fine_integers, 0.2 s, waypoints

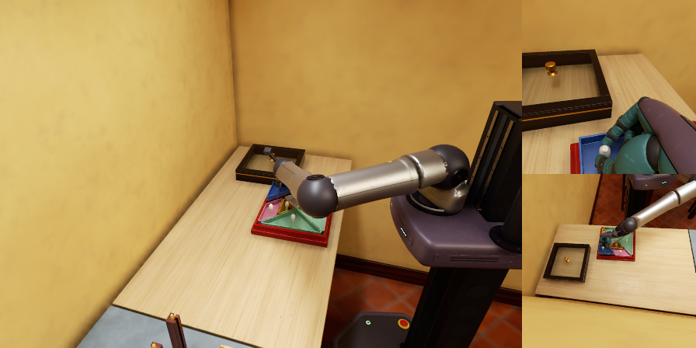R 479 -369 92, 39 -37 -84, -68 -73 1, 4, tips 15 32 124, 16 57 126, 7 45 63, -10 42 56, -22 41 51. Base. Camera 479 767 834, 6 -85 -52, -100 -6 -2
47873,-36903,9177,26301,-10334,7719,416,1516,3190,12416,1590,5679,12568,671,4533,6293,-1048,4225,5638,-2184,4140,5126,0,0,0

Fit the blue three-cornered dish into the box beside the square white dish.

47885,-36993,8062,26450,-10399,7441,0,1658,4097,12157,1726,4790,12263,668,4536,6287,-1068,4232,5603,-2139,4132,5151,-8,-18,-1
